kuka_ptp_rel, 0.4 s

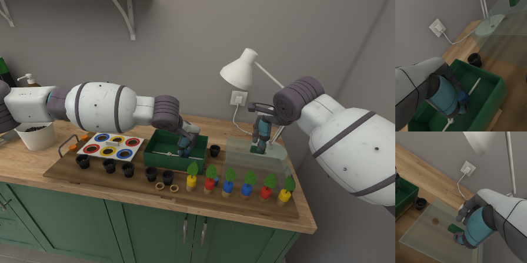R joints 116 69 -66 112 69 -82 43, 728 -371 1095, -1 -1 -100, 100 -4 -1, 28, tips 22 34 153, 34 82 154, 9 83 154. L joints 127 24 -94 103 61 -70 59, 755 -109 986, 3 7 -100, -90 43 0, 16, tips 21 -32 153, 23 -84 155, 9 -54 92. Torso joints 383. Base. Camera 172 -193 1488, 82 6 -56, 13 -99 8

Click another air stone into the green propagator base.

R: PTP_REL {A1 -1.45, A2 0.33, A3 -0.29, A4 0.48, A5 -1.01, A6 1.30, A7 0.49}
R: GRIP(18.8)
R: SET_thumb({thumb_x -0.1, thumb_y 5.4, thumb_z -0.1})
R: SET_index({index_x 0.2, index_y -3.3, index_z 0.1})
R: SET_middle({middle_x 0.0, middle_y -4.1, middle_z 0.0})
L: GRIP(16.3)
